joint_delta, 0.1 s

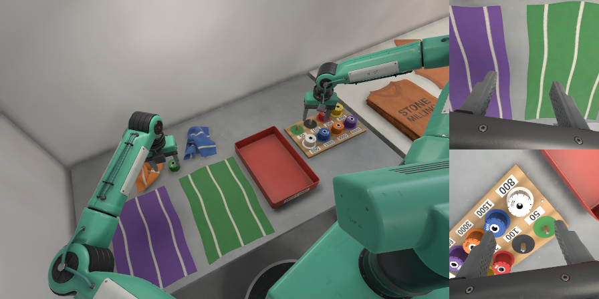R joints -32 115 12 112 -77 62 -105, 482 -469 190, 0 0 -100, 72 70 0, 73. L joints 85 27 -78 85 85 -100 31, 654 121 257, 0 0 -100, -43 -90 0, 66. Torso joints 692. Base. Camera 132 205 957, 50 -32 -80, -63 -77 -9

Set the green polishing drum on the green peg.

R518501505502512520474500 L488525497467484518370496
